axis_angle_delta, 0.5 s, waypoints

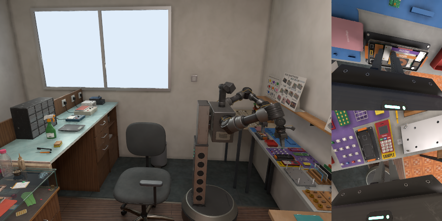R 476 -299 1014, 25 0 -97, 0 -100 -1, 13. L 543 281 890, 0 0 -100, -5 -100 0, 22. Base. Camera -318 -1877 1754, -7 96 -29, 100 7 0

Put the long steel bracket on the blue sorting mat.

right position: 0.0 0.0 0.0
left position: 0.0 0.0 0.1; rotation: -0.28 -0.20 0.94 0.1; gripper: 1.5
base: 0.0 0.0 0.0
